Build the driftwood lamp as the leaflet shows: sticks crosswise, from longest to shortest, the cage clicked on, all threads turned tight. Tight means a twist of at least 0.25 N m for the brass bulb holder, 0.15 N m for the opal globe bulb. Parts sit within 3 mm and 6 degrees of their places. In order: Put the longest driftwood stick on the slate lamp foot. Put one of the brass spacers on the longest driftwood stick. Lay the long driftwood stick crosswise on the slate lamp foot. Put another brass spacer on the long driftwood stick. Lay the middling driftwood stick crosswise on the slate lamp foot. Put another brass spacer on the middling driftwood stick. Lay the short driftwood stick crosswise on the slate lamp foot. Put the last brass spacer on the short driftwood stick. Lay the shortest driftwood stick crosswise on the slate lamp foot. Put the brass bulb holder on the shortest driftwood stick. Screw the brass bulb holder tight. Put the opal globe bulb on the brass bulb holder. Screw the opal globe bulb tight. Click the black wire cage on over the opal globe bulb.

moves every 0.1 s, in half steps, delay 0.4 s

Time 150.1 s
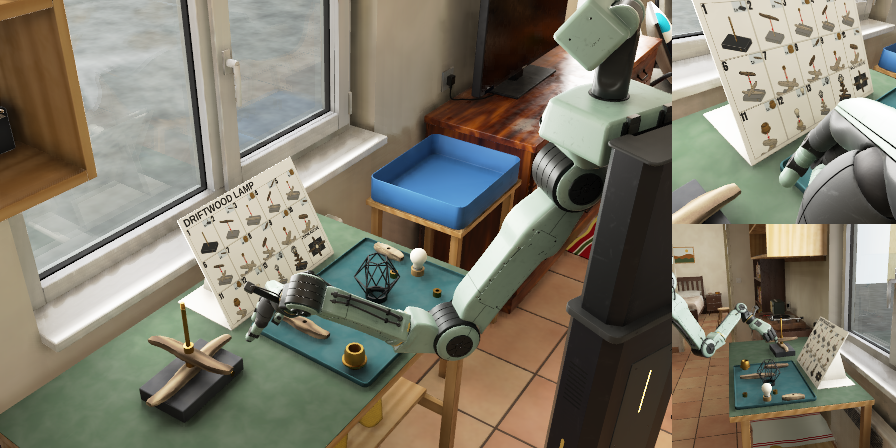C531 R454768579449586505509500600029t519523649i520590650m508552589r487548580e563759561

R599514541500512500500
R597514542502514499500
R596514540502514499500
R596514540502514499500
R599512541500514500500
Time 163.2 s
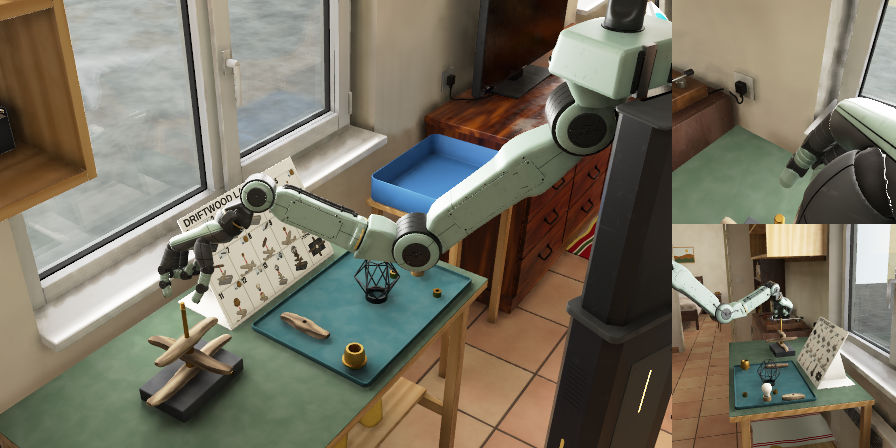C531 R420736566483585450406500533029t519523648i520589650m508553589r487548579e541714579

R524504526501492502500t500504500i500496500
R544510546502486499500i500495500
R560516562502480499500t500504500i500495500
R571518573502478499500t500504500i500495500
R577520576502476499500
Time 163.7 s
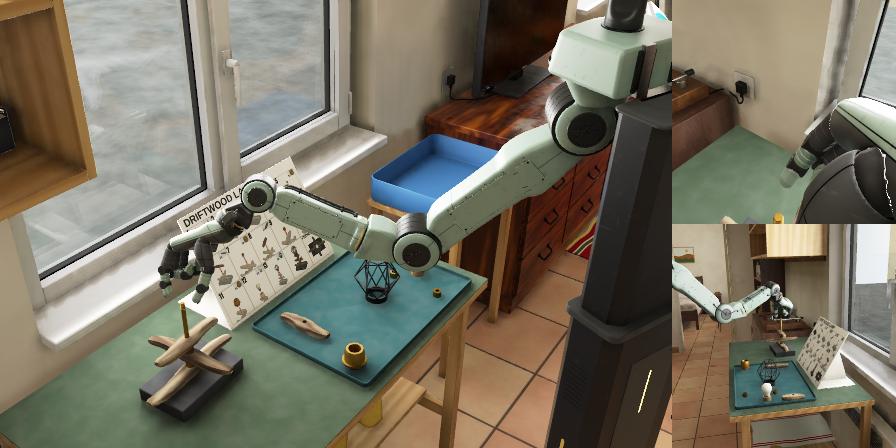C531 R420736567483585450405500532029t519523648i520589650m508553589r487548579e542715580

R577520576503474498500t500503500
R576520574503474496500i500497500
R574520575501476497500t500507499i501491498m500500498r500500498
R575522577502476499500t500501500i500500499m499500501r500500501
R577520576503474498500i500502500r500500501
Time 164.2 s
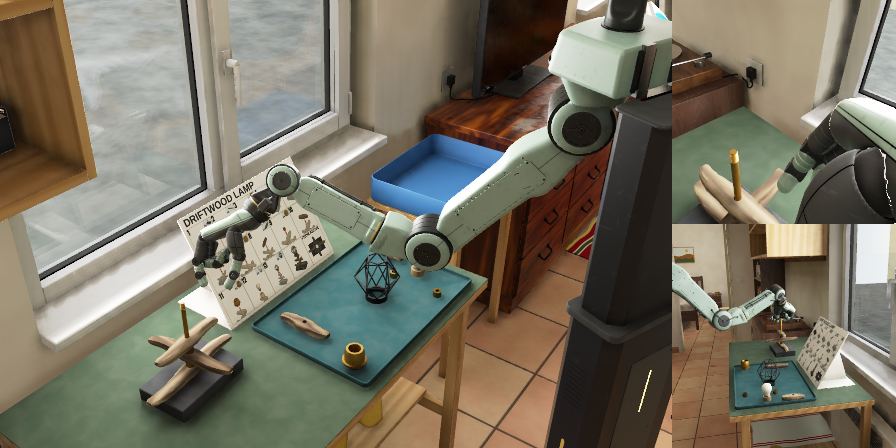C531 R437740584491586450401499515020t520529648i520582650m508553589r487548579e551721589

R577520576503474498500i499505501
R577520576502476499500
R577522576502476499500
R577522576503474498500
R576520574503474498500
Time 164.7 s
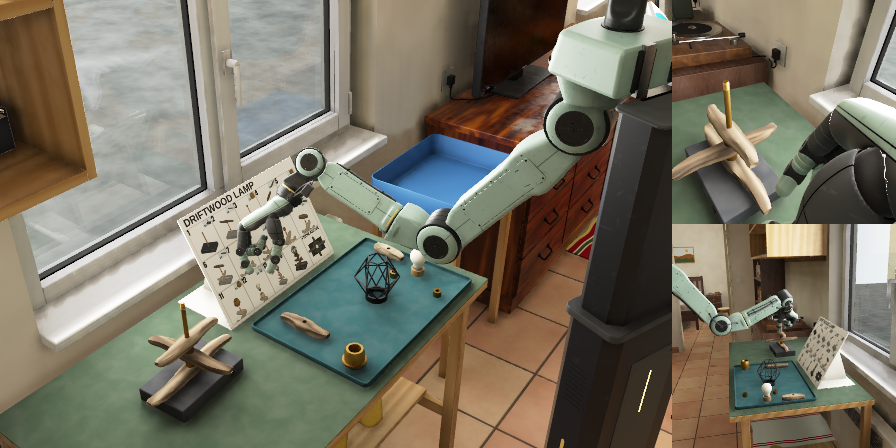C531 R458746605503588452400499492015t520532648i521579649m508553589r487548580e559723600

R576520574502476499500
R577522576502478499500
R576526574502480499500
R576528574503484501500
R576532574503488501500
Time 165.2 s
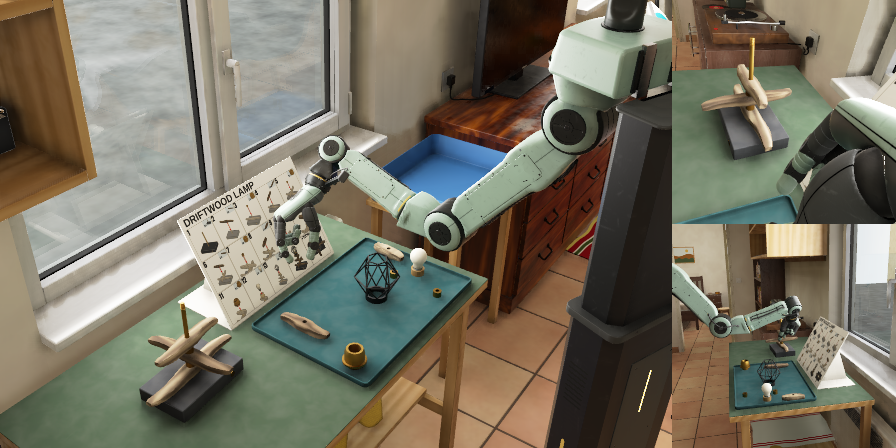C531 R480752626513589456405499470017t520531648i520581650m508553590r487548580e564722611

R575534572502490499500
R574538571501492497500
R572540572
R571542570502498499500
R571542568
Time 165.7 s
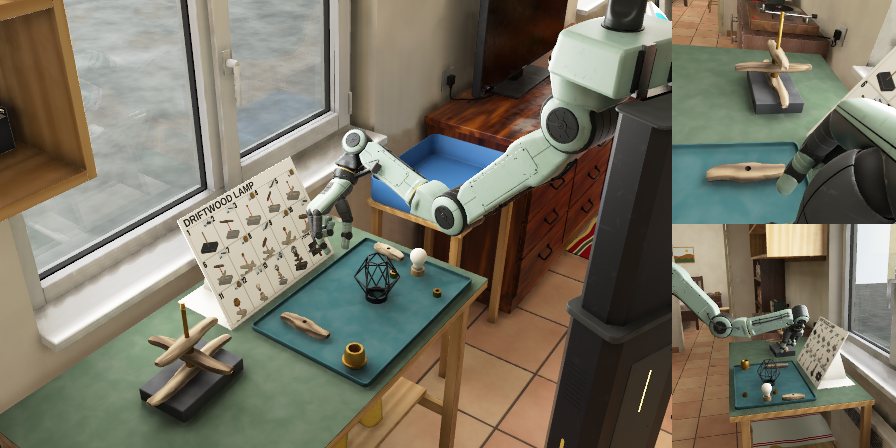C531 R501760646519590460411498455017t520531648i520581650m508553590r487548580e570719622

R570542566
R563538563
R547528547
R530518529
R514508513
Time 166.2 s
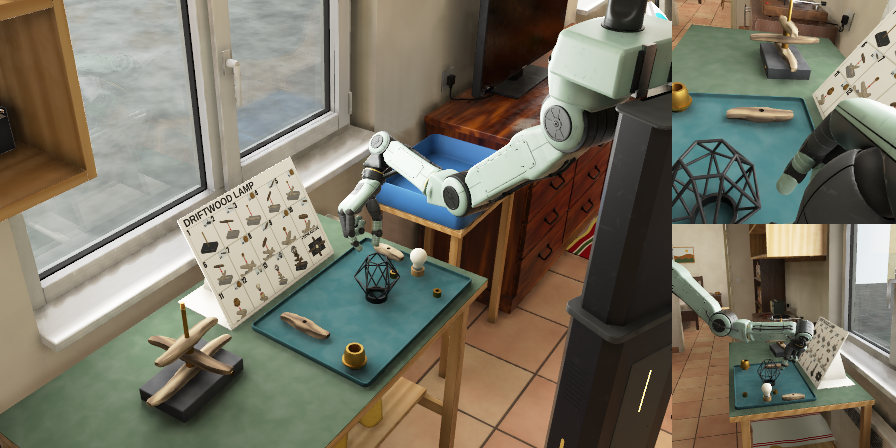C531 R521771666521590461413499451017t520531648i520581650m508553590r487548580e576714634

hold
hold
hold
R502508492
R508518482
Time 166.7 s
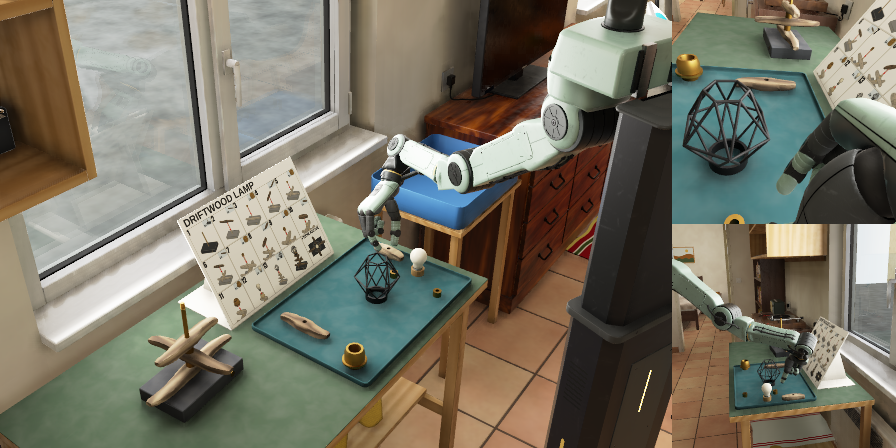C531 R532778677521590461413499451017t520531648i520581650m508553590r487548580e579705643

R518532467
R523544459
R520548466
R513544481t500502500i500499500
R507536492t500505500i500496500
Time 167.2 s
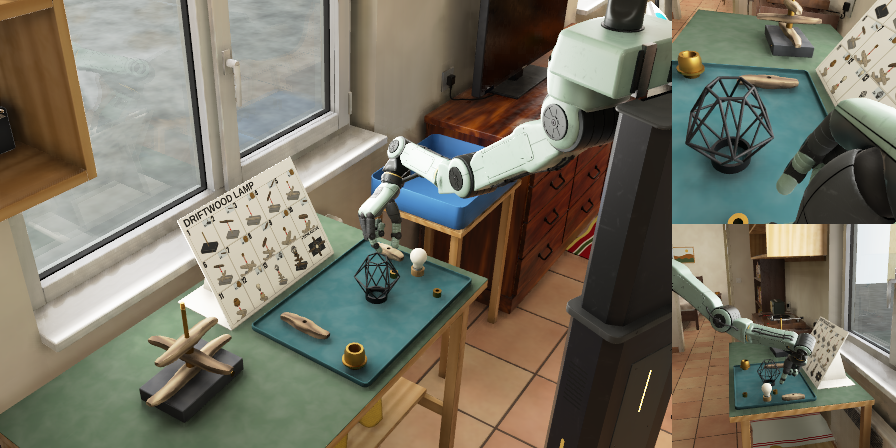C531 R533780675521590461413500451017t520531648i520581650m508553590r487548580e580709641

R503528496
R500514500t500504500i501496500
Rt500503500i501496500
Rt500503500i501496500
Rt500504500i500496500
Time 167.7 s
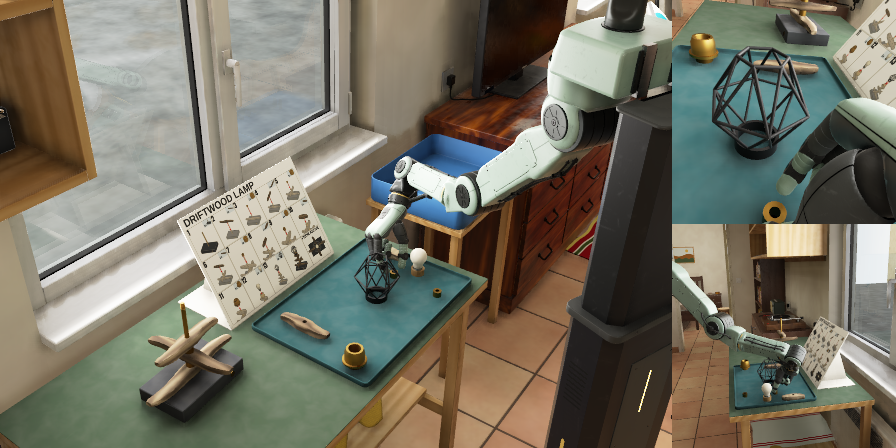C531 R538792668521590461413499451015t520533648i520580650m508553590r487548580e584715635

Rt500503499i500497499m500500499
Rt501508497i501492497m501500496r500500497
Rt501513495i502486495r500500496
Rt501514496m500500496
R499498498m500500496r500500496
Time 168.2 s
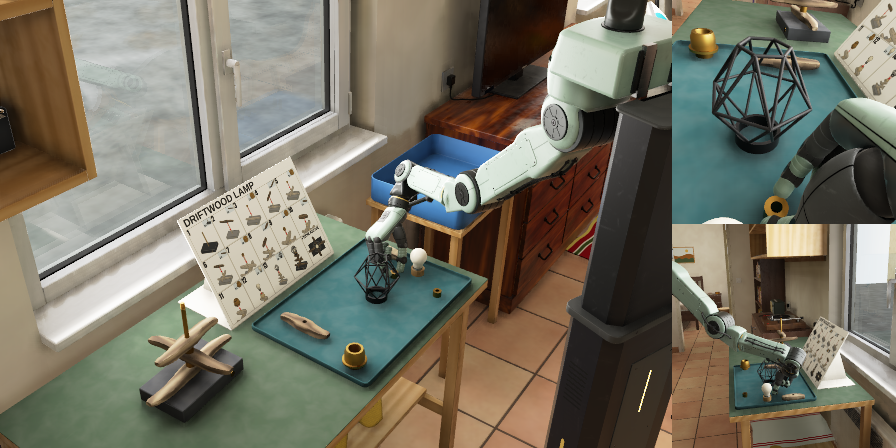C531 R538793668521590461413500451008t520537649i521575650m507553590r487548580e583715636

R500486500m500500496
R497468504500502500500m500500496r500500497
R485446518500508500500m500500496r500501497
R469430531500514500500
R447430528500524500500t503513496m500500497r500501497
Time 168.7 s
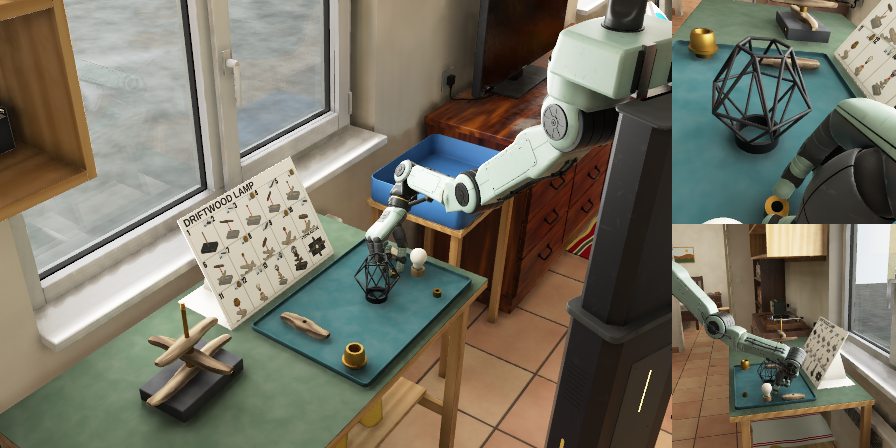C531 R538793668521590461413500451006t519539648i521574649m508553585r487549576e583715636

R431440509500530500500m500500497r500501497
R426452479500530500500
R431460454498528501500m500501498r500501498
R431466438498528501500
R430468429498530501500
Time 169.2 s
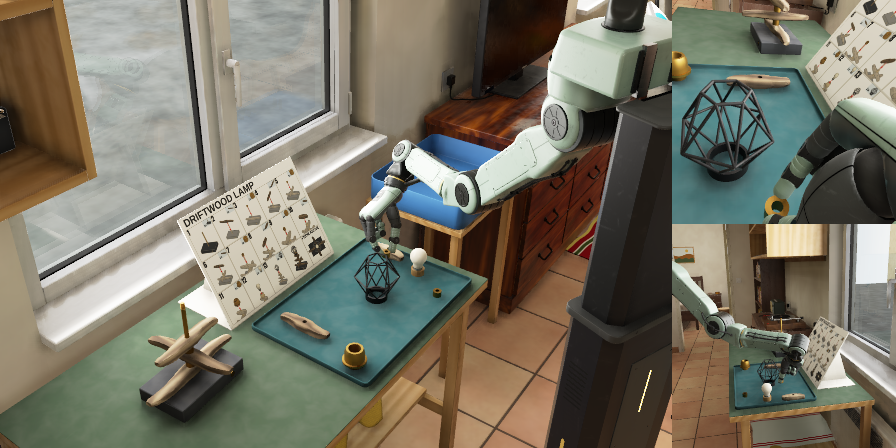C531 R530778673516590460408500462006t519539648i521574649m508553579r487550571e583715635

R430470425498528501500
R429470423498528501500
R429468423498528501500
R431468422500528500500
R432470424501528502500
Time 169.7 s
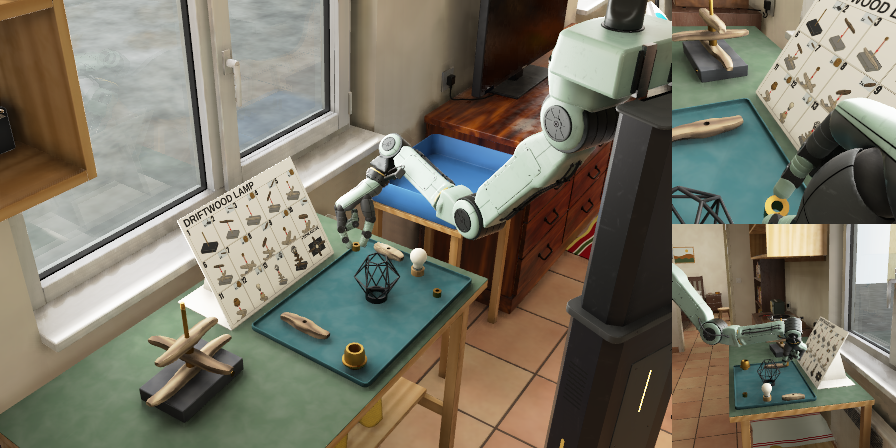C531 R510767661505590457401500489006t519539648i521574649m508554576r486551568e582725621

R430470425499528503500
R430468425498528501500
R429468423498528501500
R429468423499528503500
R430470425501526502500
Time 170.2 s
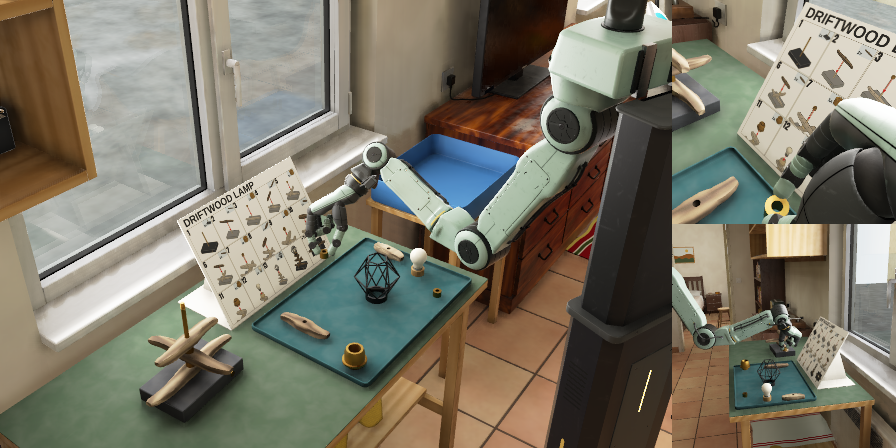C531 R490758639494590457401500515006t519539648i521574649m508554576r486551568e581733604

R430470425500526500500
R429468423500528500500
R429466423501528502500
R429466423501528502500
R431468422498528501500
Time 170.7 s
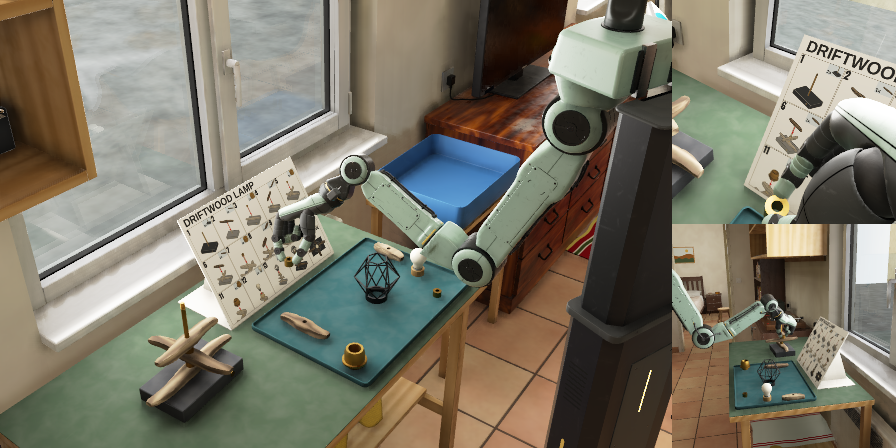C531 R470750618482590460409500541006t519539648i521574649m508554576r486551568e577734592

R429468423498528501500
R429468423501528502500
R429468423503526501500
R432470424500526500500t504512497r500501499
R435470429500526500500
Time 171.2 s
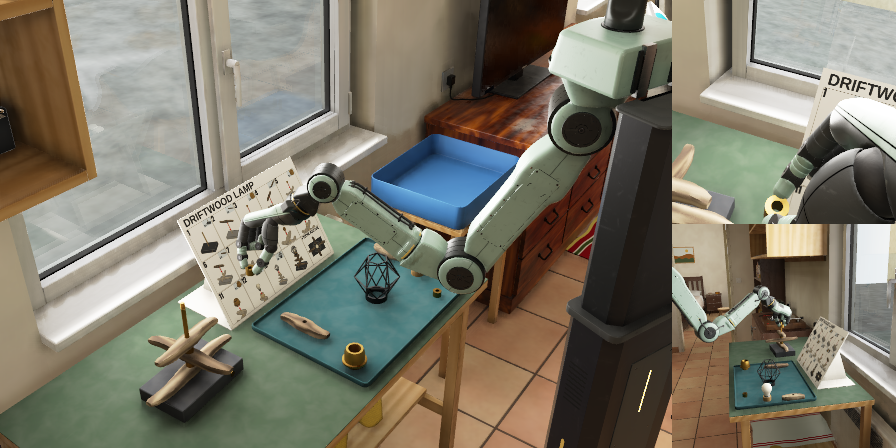C531 R452742599473590466421500561006t519539648i521574649m508554576r486551568e566731583

R450476443501520502500
R468482463501512502500
R485492481500506500500
R495494496
hold
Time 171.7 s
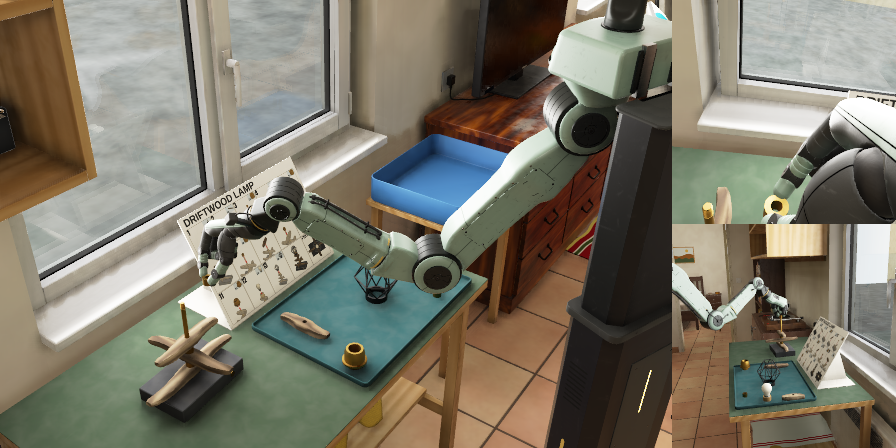C531 R430732576465590474442500581007t520539648i521574649m508554576r486552567e549721570

Rt501513496
hold
R495502496
R491506492
R483508486
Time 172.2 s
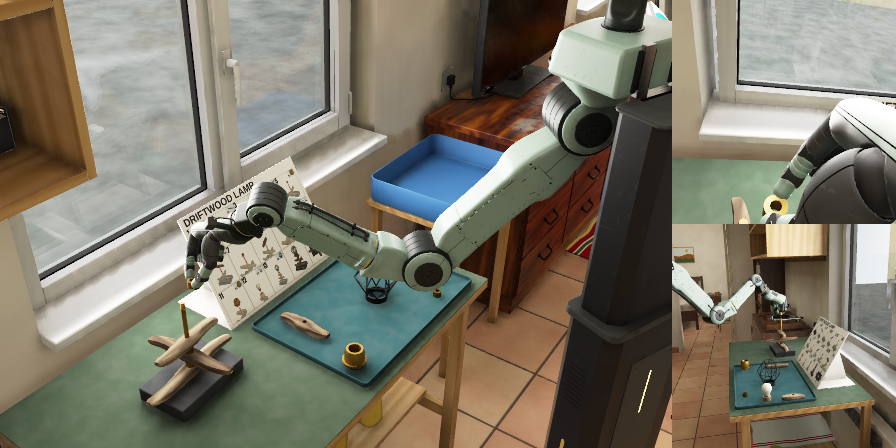C531 R426730571463590477447500585007t521538648i521574649m508554576r486552567e544717566

R480510484
R482514485
R487518489
R493514495
R497510499
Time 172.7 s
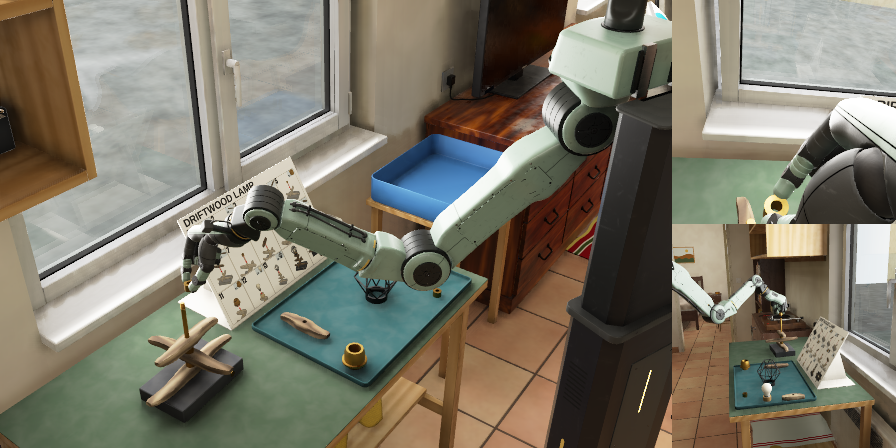C531 R424731569463590477446500584006t520539648i521574649m508554576r486552567e543716566

R500510500
R500510500
R500510500
R502512499
hold
